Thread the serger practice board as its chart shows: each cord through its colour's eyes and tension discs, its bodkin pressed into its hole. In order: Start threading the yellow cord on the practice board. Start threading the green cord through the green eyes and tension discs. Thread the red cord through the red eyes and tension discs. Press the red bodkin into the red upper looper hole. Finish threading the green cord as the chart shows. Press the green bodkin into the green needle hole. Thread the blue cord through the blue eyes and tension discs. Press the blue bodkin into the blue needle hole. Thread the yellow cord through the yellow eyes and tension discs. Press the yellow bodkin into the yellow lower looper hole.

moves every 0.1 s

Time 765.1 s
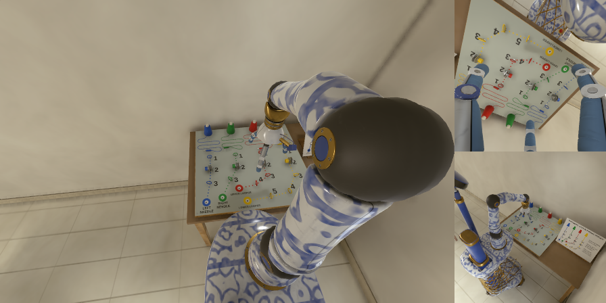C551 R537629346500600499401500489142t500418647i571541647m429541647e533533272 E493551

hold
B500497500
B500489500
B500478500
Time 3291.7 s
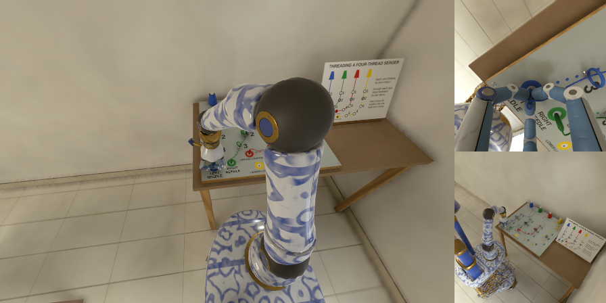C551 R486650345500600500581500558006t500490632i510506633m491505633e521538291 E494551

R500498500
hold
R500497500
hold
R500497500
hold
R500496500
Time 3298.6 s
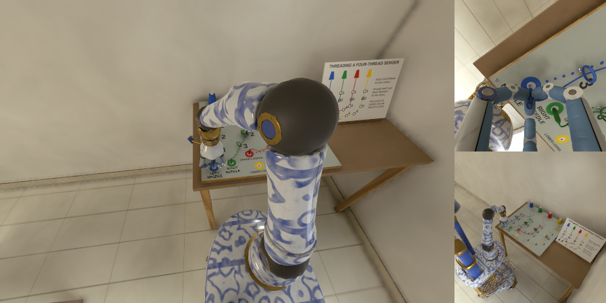C551 R486647345501600499581500558006t500490633i510505633m491505633e521537290 E494551

R500505500
R500505500
R500506500
R500506500
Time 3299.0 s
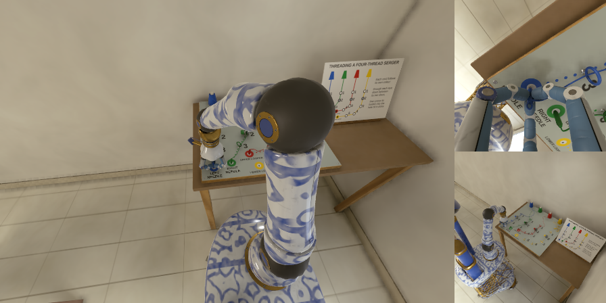C551 R486649345501600499581500558006t500490632i510505633m491505633e521538291 E494551

R500506500
R501507500
R501508500
hold
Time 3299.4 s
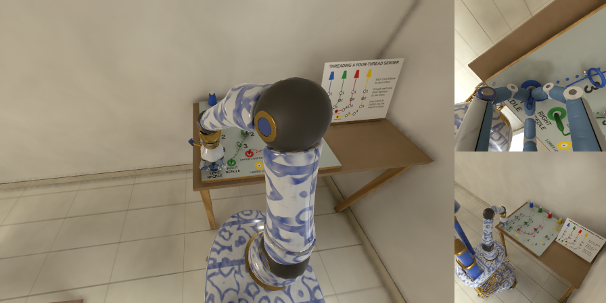C551 R486651345500600500581500558006t500489632i510505632m491505632e521538292 E494551

R500504500500500500500
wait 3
R501502500
R501499500
hold
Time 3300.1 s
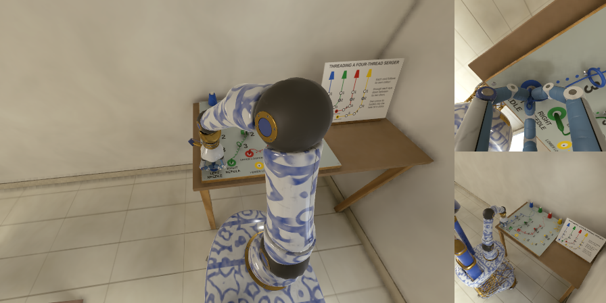C551 R486650345500600500581500558006t500489632i510505633m491504633e521538291 E494551

hold
hold
R500499500
R500498500
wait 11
R500501500
R501502500
R501504500
R501505500501500501500
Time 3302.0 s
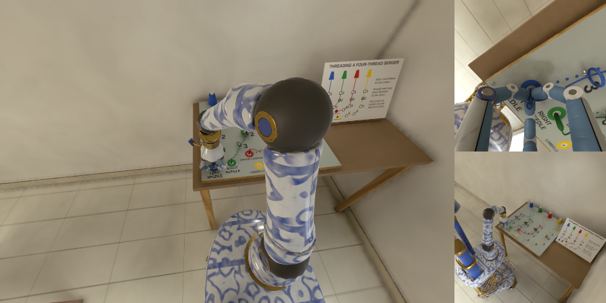C551 R486651345500600500581500558006t500489632i510505633m491505633e521538292 E494551

hold
R500505500
hold
hold
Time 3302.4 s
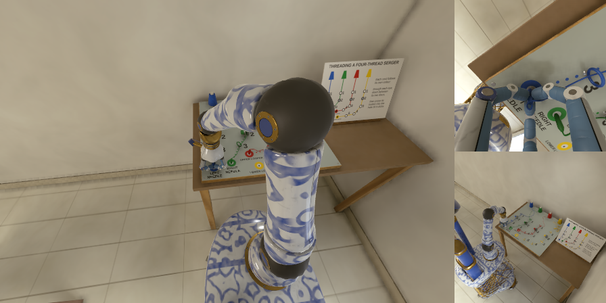C551 R486651345499600501581500558006t500489632i510505632m491505632e521538291 E494551

hold
R501502500t500508496i489494493m511495493
R500500500t500507496i490495494m509495494
R500500500t500503498i494497496m505498496
Rt500495499i502502498m497502498
Rt500490500i507505500m492506500
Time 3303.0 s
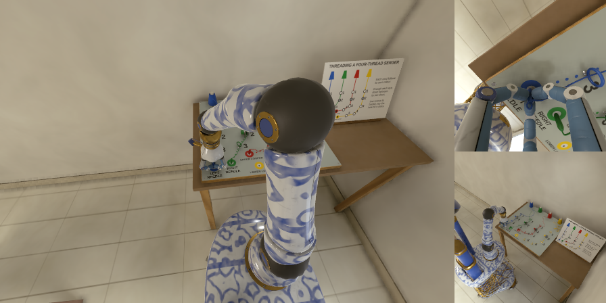C551 R486650345500600501581500558007t500488632i511506632m490505632e521538291 E494551

Rt500490500i508505500m491506500
Ri507504501
Rt500498500i503502500
Rm499501500
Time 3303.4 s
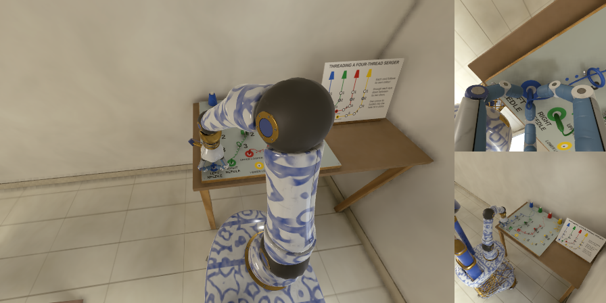C551 R486651345500600501581500558026t500479632i518510633m482511632e521538291 E494551

R500498500
R500491500
R500483499
R500479499
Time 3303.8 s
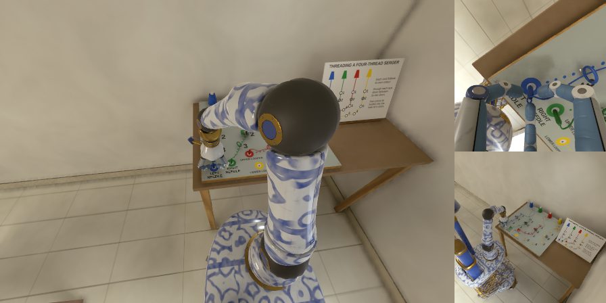C551 R486647345500600501581500558026t500479632i518511632m482511632e522537289 E494551

R500481500
R500488501
hold
hold
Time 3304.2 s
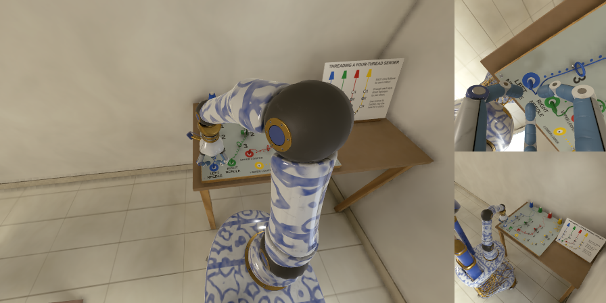C551 R486641345499600501581500558026t500479632i518511632m482511632e523536286 E494551

hold
hold
R502494500
R504487501t500502499i498499499m502498499
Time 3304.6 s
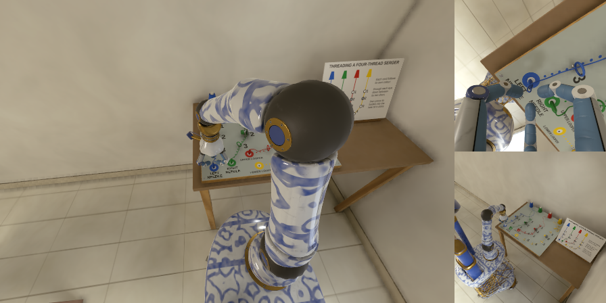C551 R486641345500600501581500558026t500479632i518511632m482511632e523536285 E494551

R508481503t500502500i499499500m501499500
R512478506i498499499m502499499
R518476508t500501500
R522474511t500499500i499500500m501500500
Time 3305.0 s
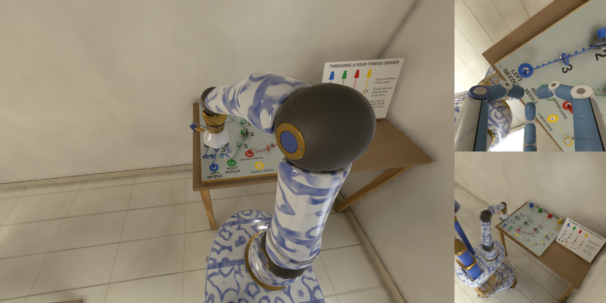C551 R492631347499600501581500558023t500481632i517510632m483510632e526535281 E494551

R526475512t500501500i499499500m501499500
R528477513t500501500i499499500m501499500
R529479514t500500501i500500501m500500501
R529481513
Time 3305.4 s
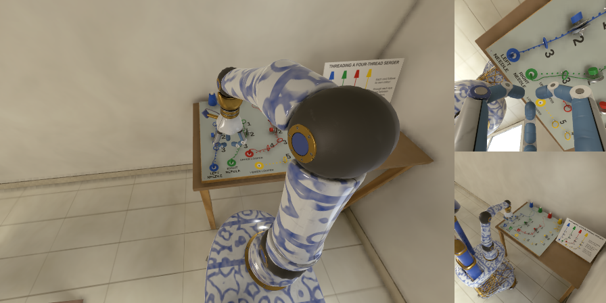C551 R503621353499600501581501558021t500481632i516509632m484509632e529534279 E494551

R526483512
R522486510
R518490508
R513493506
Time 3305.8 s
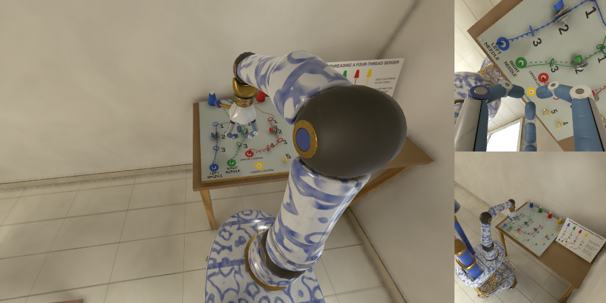C551 R513615357499600500581501558022t500481633i516510633m484510633e530534279 E494551

R507496504
hold
R500500500501500500500
hold
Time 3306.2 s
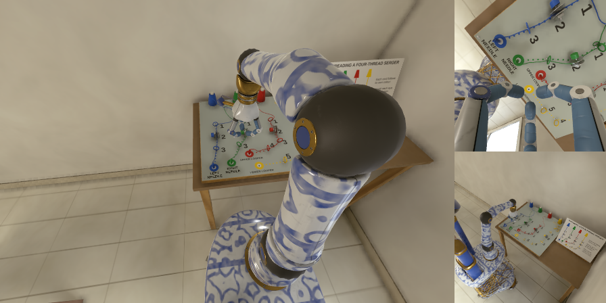C551 R515614358499600501581500558022t500481633i516510633m484510633e530534279 E494551

hold
hold
R500497500
R500490500e500491500
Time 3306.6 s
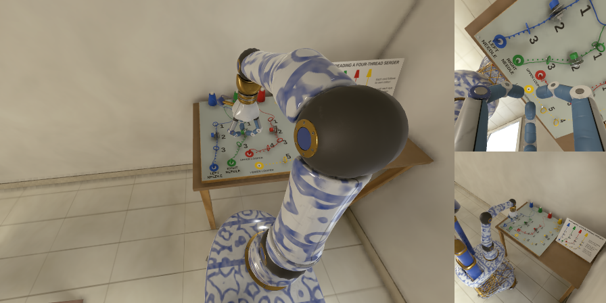C551 R515613358499600501581500558022t500481633i516510633m484510633e530534279 E494551

R500483500e500482501
R500479500e500478501
R500481500e500479501
R500486500e500484501
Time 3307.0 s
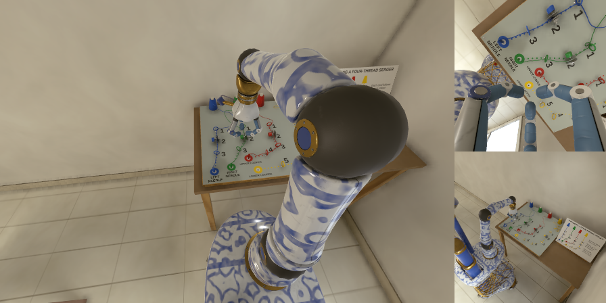C551 R515614358499600501581500558022t500481633i516510633m484510633e530535279 E494551

R500493500
hold
hold
hold
hold
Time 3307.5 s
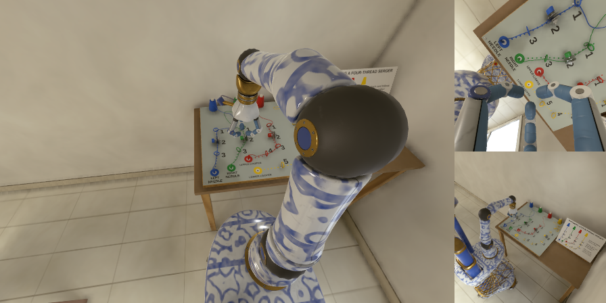C551 R515613358499600501581500558022t500481633i516510633m484510633e530534279 E494551

B501497500
B505488500
B509476500
B513465499
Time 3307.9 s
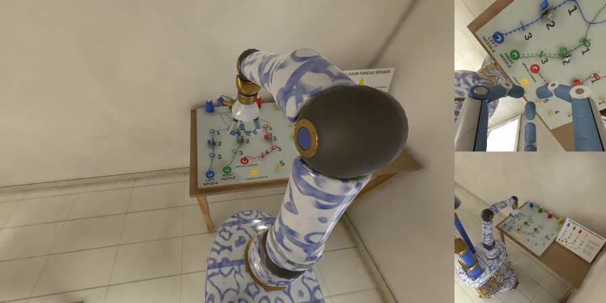C551 R515614358499600501581500558022t500481633i516510633m484510633e529534278 E494551

B516456499
B519449500
R501500500 B521444500
B522441499
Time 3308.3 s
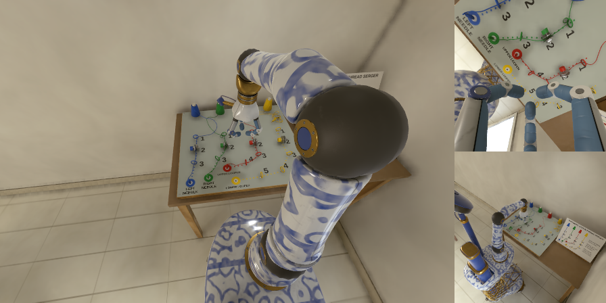C551 R515614358499600501581500558022t500481633i516510633m484510633e527534278 E494551

B522442499
B521445499
B519450499
B516458500
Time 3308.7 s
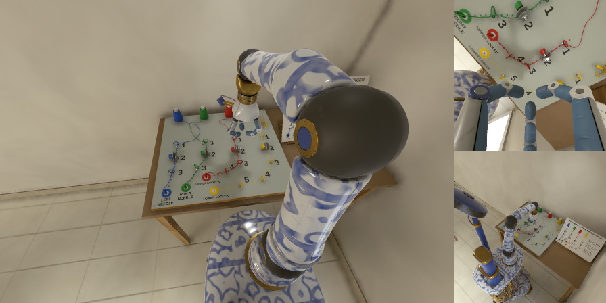C551 R515614358499600501581500558022t500481633i516510633m484510633e528534278 E494551

B512467500
B508478500
hold
hold
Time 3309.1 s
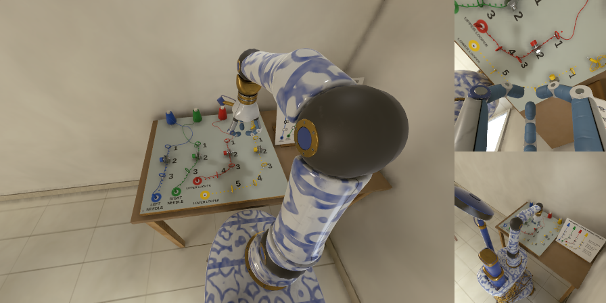C551 R515614358499600501581500558022t500481633i516510633m484510633e530534279 E494551

hold
hold
hold
hold
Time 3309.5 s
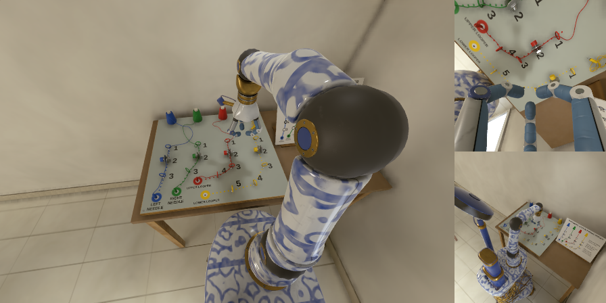C551 R515614358499600501581500558022t500481633i516510633m484510633e531534279 E494551

R503503508501503499500t500501500
R506506517503507497500
R509512526505510495500
R512517532507512494500
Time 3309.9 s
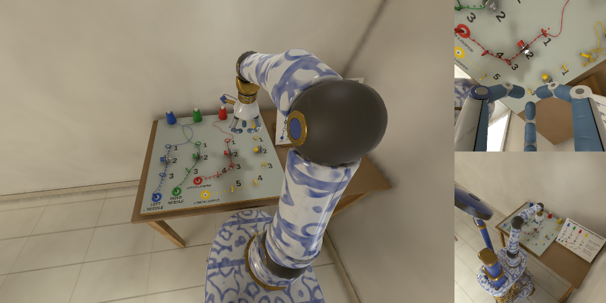C551 R518617367505600506587493548022t500482633i516510633m484510633e530535284 E494551

R513521536508514494500
R513522538509515494500
R514523539510515495500
R514523539510515495500
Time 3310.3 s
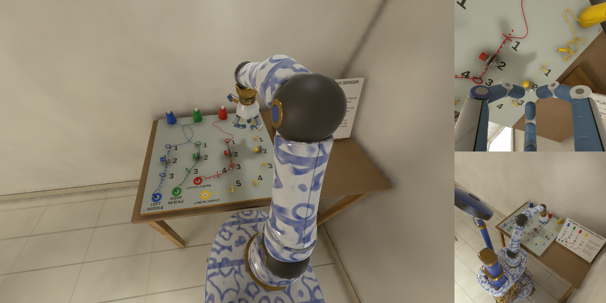C551 R525627383515598516595481526022t500482633i516510633m484510633e527539296 E494551

R514524538511515495500
R514524539511514495500
R514524539512514496500
R514525539513514496500
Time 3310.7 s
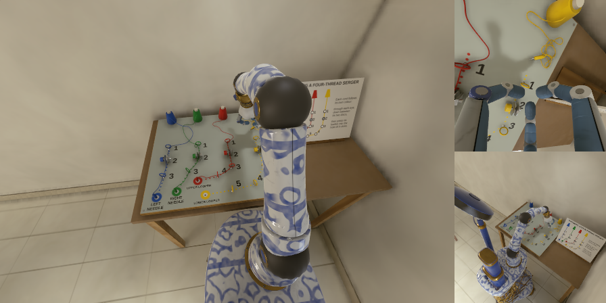C551 R531638401527593526596472501022t500482633i516510633m484510633e523546309 E494551

R514524538513514496500
R514524538513513497500
R513524537513512497500
R513523535512512498500
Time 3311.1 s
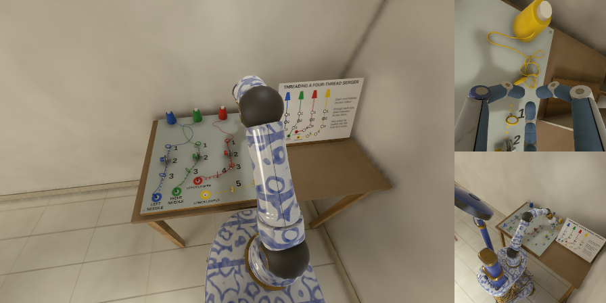C551 R538648417537586535593470477022t500482633i516510633m484510633e517557321 E494551

R510518529511510498500
R508513521509507499500
R503507511505503499500
hold
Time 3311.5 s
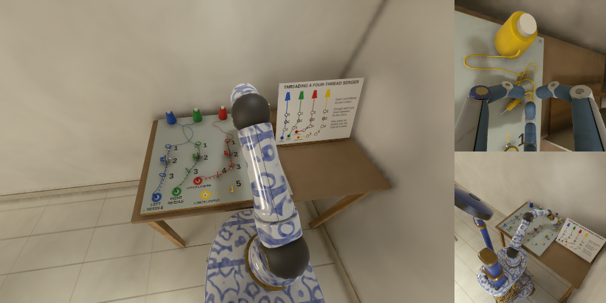C551 R541653425541582539590471466022t500482633i516510633m484510633e513566327 E494551

hold
hold
hold
R499504496500498500500
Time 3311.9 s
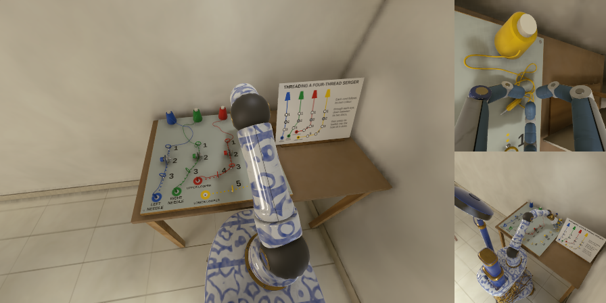C551 R541653425541582540590471467022t500482633i516510633m484510633e513566327 E494551

R498508491500496500500
R497511489500496501500
R497513490
R498513492
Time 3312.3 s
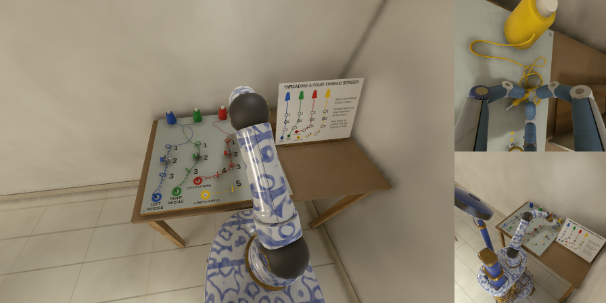C551 R539658420539582542591472471022t500482633i516510633m484510633e512564325 E494551

R499512494
R499510497
R499507499
R500503500
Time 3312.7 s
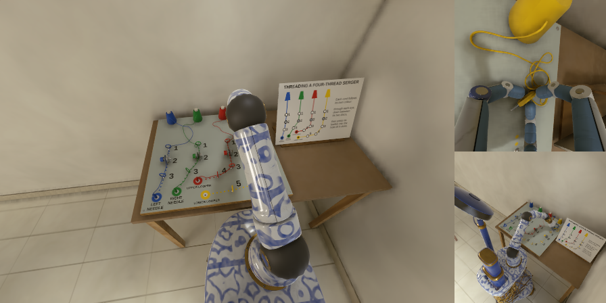C551 R539662419539582542591472471021t500482633i516510633m484510633e510565326 E494551

hold
Rm500499500
Rt500503500i498498500m502498500
Rt500505500i496497500m504497500
hold
Rt500504500i496498500m504497500
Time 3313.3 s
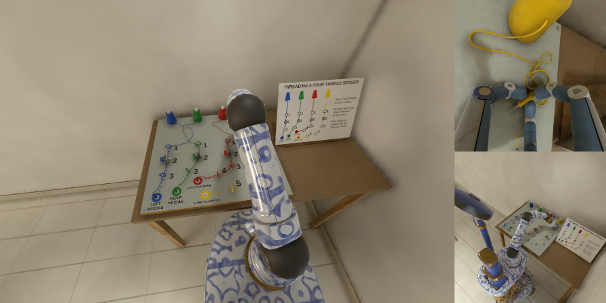C551 R539662419539582541591472471014t500486633i513507633m487508633e511565326 E494551

R500500500t500501499i497499499m502498499
Rm502499498
Rt500502498i498499498m503498498
Ri498499499m502499499
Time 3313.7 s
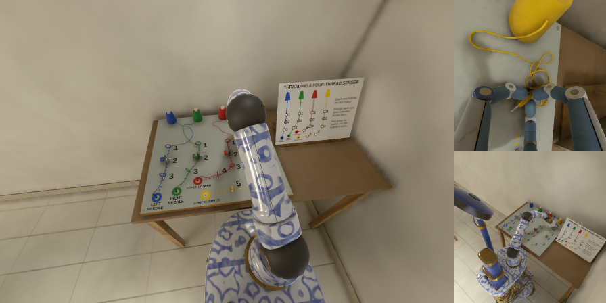C551 R539662419539582541591472471010t500487632i511506632m489507632e511565326 E494551

Rt500502499
Ri499499500
Rm502498499
hold
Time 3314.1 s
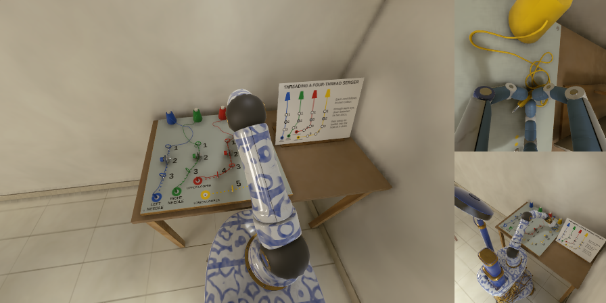C551 R539662419539582541591472471010t500487632i510506632m489507632e511565326 E494551

R499498499
R498496498
R497494497
R497492497
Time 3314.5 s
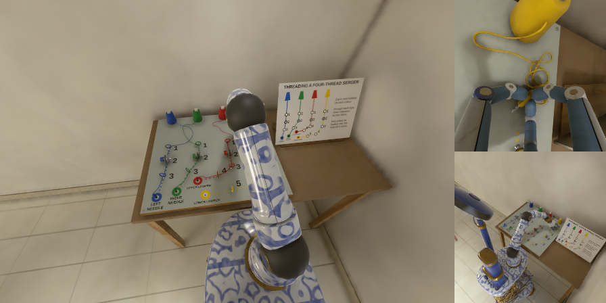C551 R538660418539582542591472471010t500487632i510506632m489507632e510564325 E494551

R497490497
R497488496
R496488496
R496488496e503493494
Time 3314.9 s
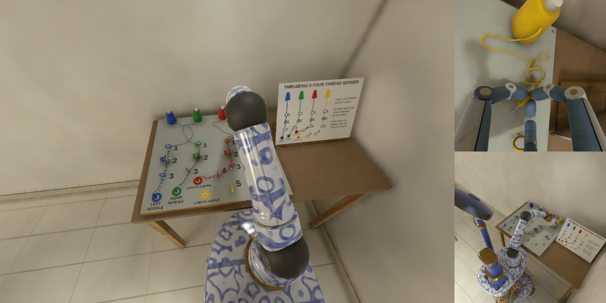C551 R537656417539582542591472471010t500487632i510506632m489507632e510561322 E494551

R497488497e504493494
R498488497e502493495
R497489498m501497498e501494495
R498491499
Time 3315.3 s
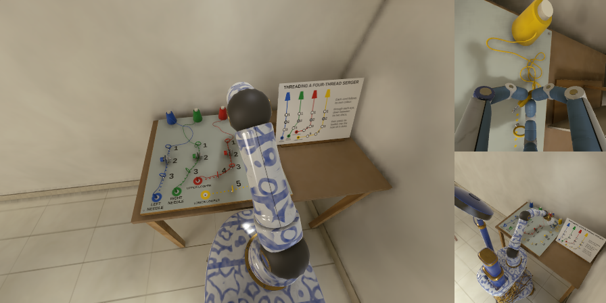C551 R535651416539582542591472471010t500487632i510506632m489507632e511558320 E494551

R499495499
hold
hold
hold
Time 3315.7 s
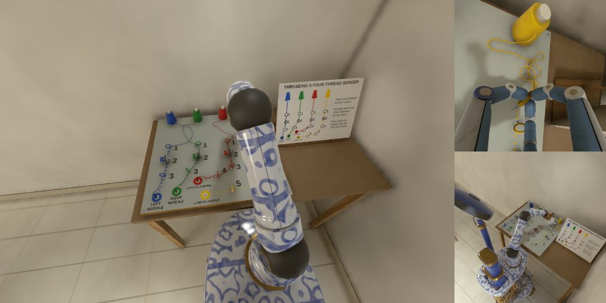C551 R535650415539582541591472471009t500487632i510506632m488507632e511557319 E494551

hold
R499495500499500500500
R498490500499500501500
R497487499499500502500
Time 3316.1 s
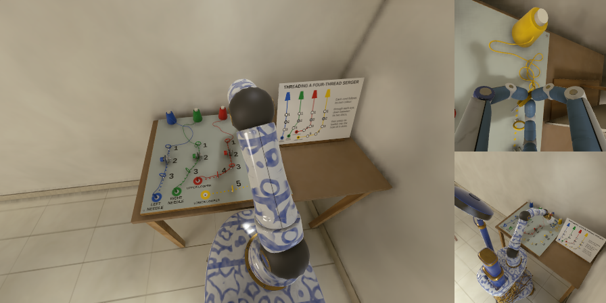C551 R534647415538583541592472471010t500487632i510506632m488506632e512557318 E494551

R496485499498500502500
R495483500497501502500
R495481499497501502500
R494480499497500503500
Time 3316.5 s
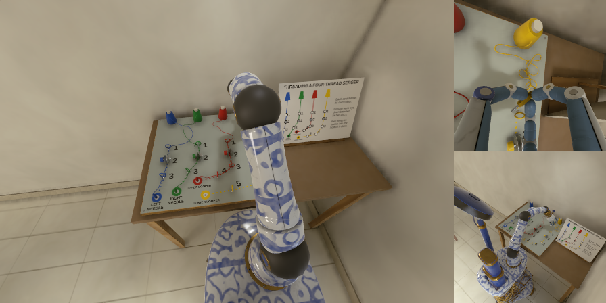C551 R532639415536586537592474471010t500487632i510506632m488506632e514555317 E494551

R494479499497500503500
R494478499498500502500
R493478498498500502500
R493479497499498501500
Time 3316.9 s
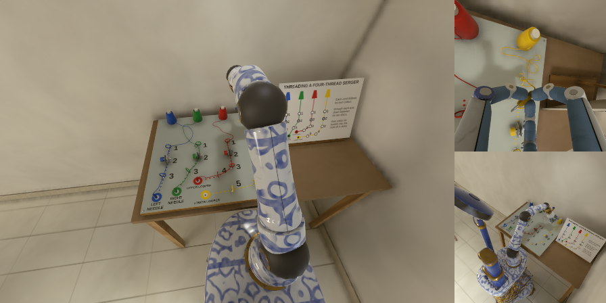C551 R529630414533588535593476473010t500487632i510506632m488506632e516552315 E494551

R493479498499496500500
R492479497500496500500
R492480497500496500500
R491480497500496500500
